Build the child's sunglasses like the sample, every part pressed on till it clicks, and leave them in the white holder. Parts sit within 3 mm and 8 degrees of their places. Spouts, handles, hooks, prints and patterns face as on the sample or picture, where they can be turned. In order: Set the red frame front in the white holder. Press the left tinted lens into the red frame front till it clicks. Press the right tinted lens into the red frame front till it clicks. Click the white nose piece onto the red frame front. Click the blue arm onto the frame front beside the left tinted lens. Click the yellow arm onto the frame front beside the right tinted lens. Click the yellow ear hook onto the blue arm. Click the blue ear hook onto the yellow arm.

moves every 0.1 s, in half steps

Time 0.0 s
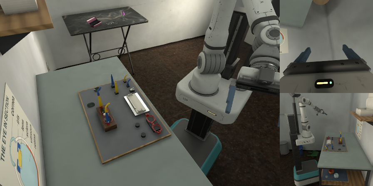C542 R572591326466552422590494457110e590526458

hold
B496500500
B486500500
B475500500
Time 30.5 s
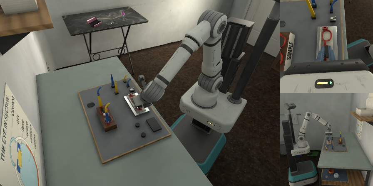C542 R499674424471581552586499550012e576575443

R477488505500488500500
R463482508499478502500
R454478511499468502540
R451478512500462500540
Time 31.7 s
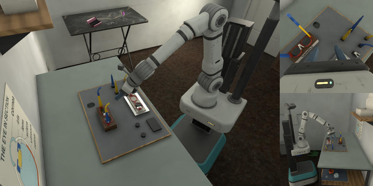C542 R472664429443581516527500596055e580572454

R466490505500462500500
R466490505499460502500
R467492503499460502500
R467492503500460500500
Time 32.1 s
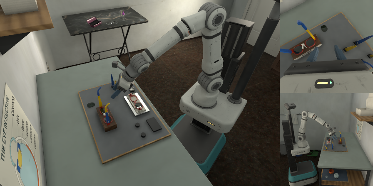C542 R465662430441581499499501600055e579572457

R467494503502462501500
R469494504502460501500
R469494504502460501500
R469496504500460500500
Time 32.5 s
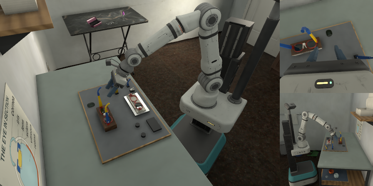C542 R458661430443581483471500596055e574573459

R470496502499460502500
R470498502499460502500
R469498504500460500500
R467500503500460500500
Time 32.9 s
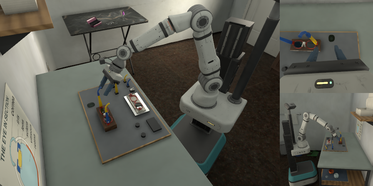C542 R452661431451580467445501583055e567576461

R468500501500460500500
R470502502500460500500
R470504502500460500500
R467508503499462502500
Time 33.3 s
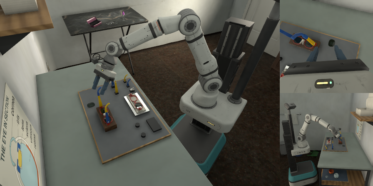C542 R445661431463580454423501564055e556581463

R468512501499462502500
R468516501500462500500
R468520499500460500500
R470528496500460500500
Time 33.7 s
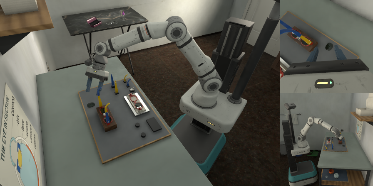C542 R438665431477580445408501539055e543590465

R475534493500462500500
R481542489499462502500
R486548486499464502500
R492544487500472500500
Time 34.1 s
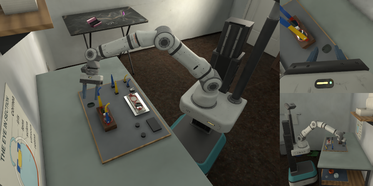C542 R434674429493580440401500513055e530602465

R498534489500480500500
R500516494
R501506498
R500500500500500500500
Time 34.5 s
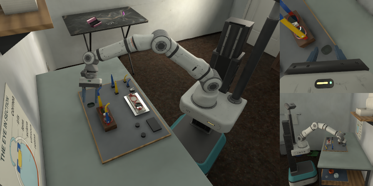C542 R434678427496580440400500506055e526606464

hold
hold
R501506498
R500514494500498500500
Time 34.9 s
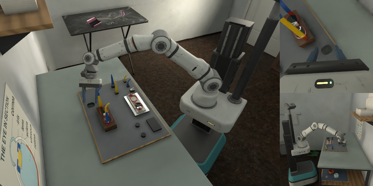C542 R434679427497580440400500506055e526606464

R500518494
R500516494
R501508496
R501506498
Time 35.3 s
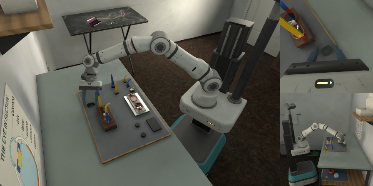C542 R434681426497580440400500505055e525607464

R500502500
hold
R500500500500500500484
hold
hold
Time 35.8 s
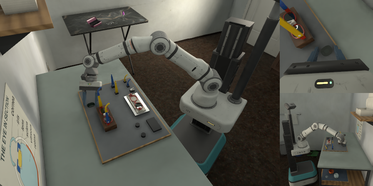C542 R434682426497580440400500505048e525608464

hold
hold
hold
hold
R500500500500500500497
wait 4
R500488500500504500500
R502472501500508500500
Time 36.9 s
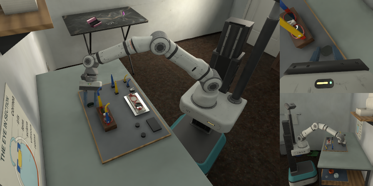C542 R434681426497580440400500506041e525607464

R506452502500516500500
R509442503500526500500
R520438503500534500500
R530442504500538500500
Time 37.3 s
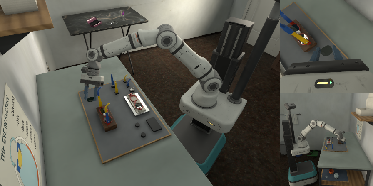C542 R436670427486580441403500523041e534597464

R540454506501538498500
R545466505501538498500
R547476506500540500500
R549482507500540500500
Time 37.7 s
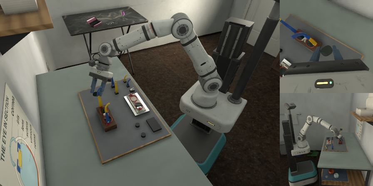C542 R445662428470580448414501550041e551584463

R548488508502540501500
R548494508502540501500
R549498507500538500500
R548502508501538498500
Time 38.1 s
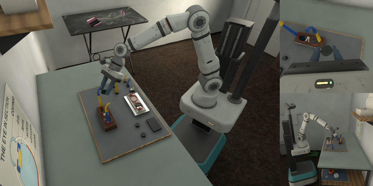C542 R456661430456580459432500573041e566576462

R548506508501540498500
R550506509500540500500
R552508510500538500500
R552512510501538498500
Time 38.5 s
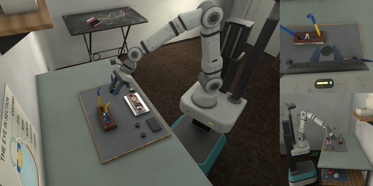C542 R466662432447580474456500590041e579572461

R550514509501538498500
R550514509500538500500
R552518508500538500500
R554520508500536500500
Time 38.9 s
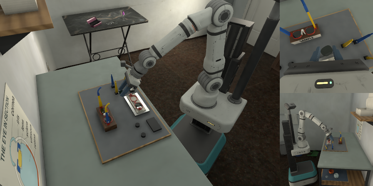C542 R477666434442581490482500598041e588570461

R556524509500534500500
R558528510500532500500
R548528508500528500500
R532524505500518500500
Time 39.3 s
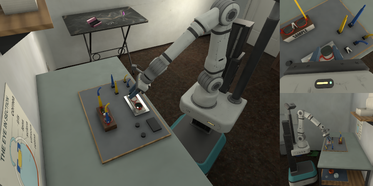C542 R489671436440580503505499600041e594569462

R518518504498510499500
hold
hold
hold
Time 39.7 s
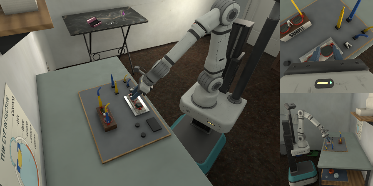C542 R491673436441580505509500600041e594569461

R500506500503498499500
R499510502
R499512502
R500508500
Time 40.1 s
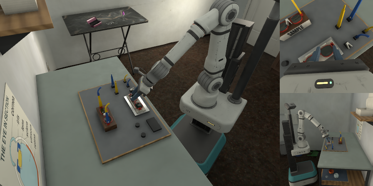C542 R491675437441581506508499600041e593569461

R500506500
R500504500501500498507
hold
R500502500500500500500
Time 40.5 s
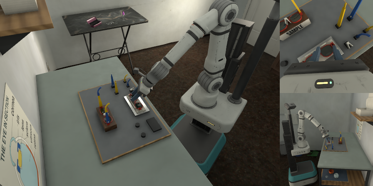C542 R491676437442581506508499600041e592569461

hold
hold
R500498500
R500494500
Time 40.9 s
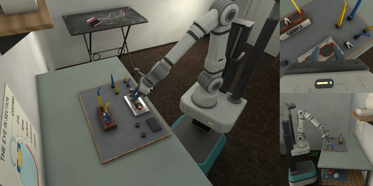C542 R491676437441581505508499600048e592569461

R498492499
R497494501500502500500
hold
hold
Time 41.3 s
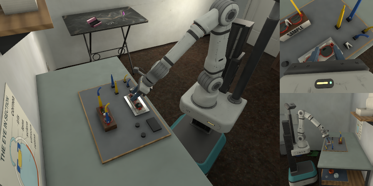C542 R491675437441581506509499600048e593569461

R500500500499502502464
hold
R500500500500500500500
hold
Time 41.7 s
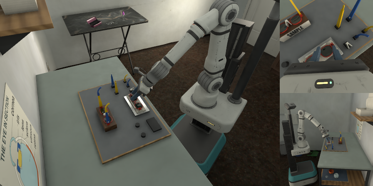C542 R491675437441580506510499600035e593569461

hold
hold
hold
hold
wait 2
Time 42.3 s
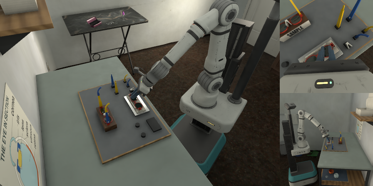C542 R491675437441581506510499600012e593569461

R500504500
R500508500498498499500
R498516499
R497520501
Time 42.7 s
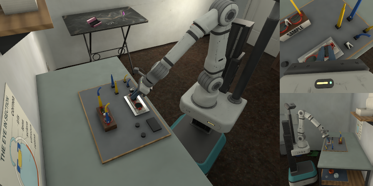C542 R491676437441580505509500600012e592569461

R496526501
R494532500
hold
hold
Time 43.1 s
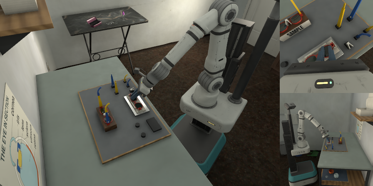C542 R491676437440580505509500600012e591569460

R496520501
R497510501
R500498500501500498500
R502488501
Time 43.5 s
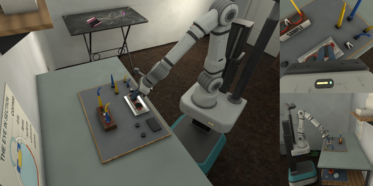C542 R491675437440580505509500600012e592569461

R502486501
hold
hold
hold
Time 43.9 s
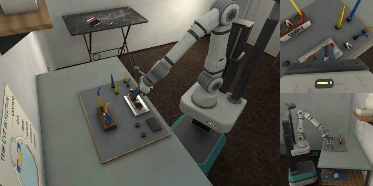C542 R491674437441580505509500600012e593569461

R498494506500498500500
R497488514501492498500
R499486527501484496500
R497488537501476496514
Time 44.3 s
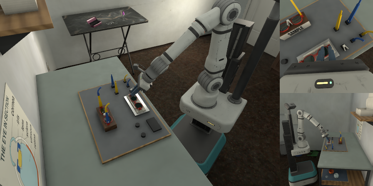C542 R490672441442581501501499600012e595569463

R496492537501474496500
R496496535501474498500
R496500530501476498500
R497502533501476496500
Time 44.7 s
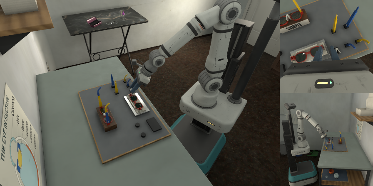C542 R489671448444582490483500598026e597568465

R495504532501474496500
R496508535501472496500
R495512539501470496500
R493516532501474498500
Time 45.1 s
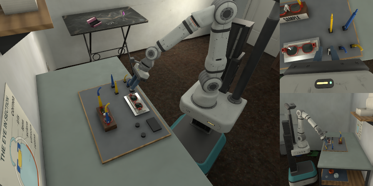C542 R488673455450584480463500593026e594569466

R493518519501484498500
R495514507501492498500
hold
hold
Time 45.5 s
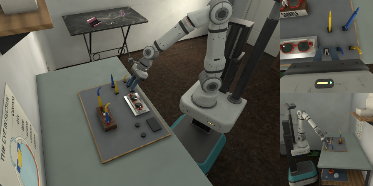C542 R487675457452584477458501591026e590569467

hold
R498510499499498502500
R497518497
R495520496
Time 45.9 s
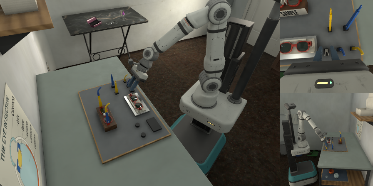C542 R487678457451584476457500590026e588569467

R497514497
R498510499
R498506499
hold
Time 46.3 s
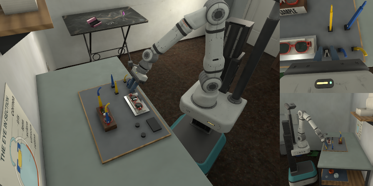C542 R486680456451584476457501590026e586570467

hold
R500498500500500500474
hold
R500500500
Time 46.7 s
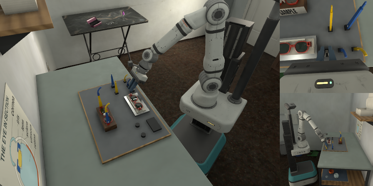C542 R486680456451584476457501590010e586570467

hold
hold
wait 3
R500490500
R500476500
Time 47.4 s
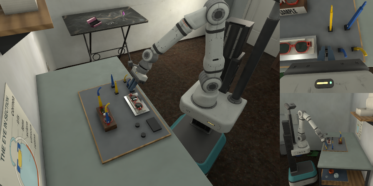C542 R486679456451584476457500590009e586570467

R501464490
R504460476
R510464448
R514474424
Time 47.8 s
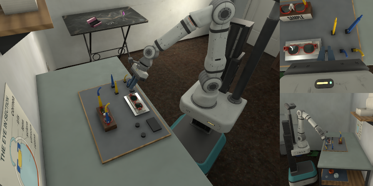C542 R488671451451584477457500590009e593569466

R517486410500498500500
R518494413
R516502423
R513508439
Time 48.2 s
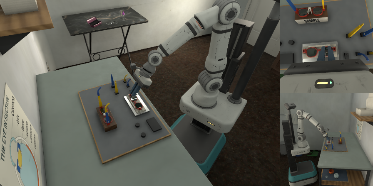C542 R491670433451584477457500590009e595568464

R508514460
R504514478
R503510492
R501504498
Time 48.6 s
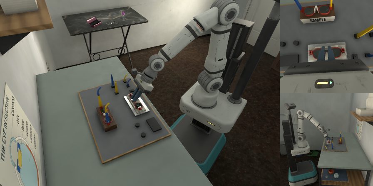C542 R493673427451584477457500590009e594569463

hold
hold
R500502500
R500504500
R500506500
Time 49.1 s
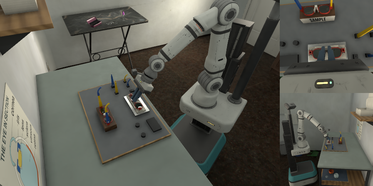C542 R493673427451584476457500590009e593569463

R500508500
R500508500
R500508500
R500506500
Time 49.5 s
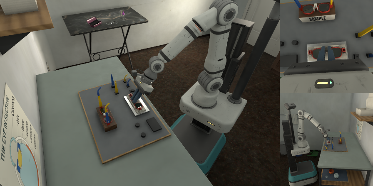C542 R493675427451584476457500590009e592569462

R500504500
hold
hold
R498512499
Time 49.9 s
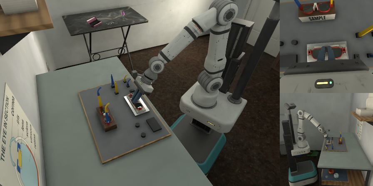C542 R493675427451584476457500590009e592569462

R496520499
R494528498
R492534497
R492534497
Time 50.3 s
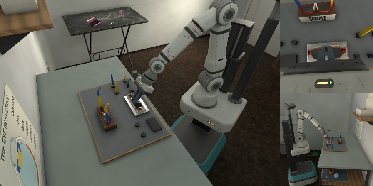C542 R493675427450583476457500590009e591569462

R492532497
R494522498
R498512499
R500504500
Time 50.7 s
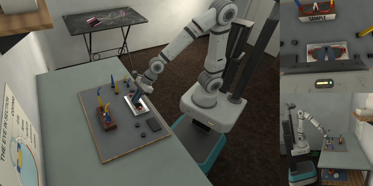C542 R493676427451584476457500590009e592569462

R502500501
hold
hold
hold
R500500500500500500521
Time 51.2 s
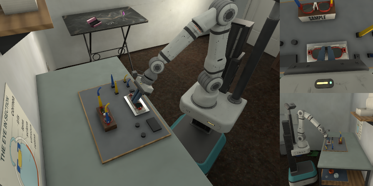C542 R493676427451584476457500590009e592569462

hold
hold
hold
hold
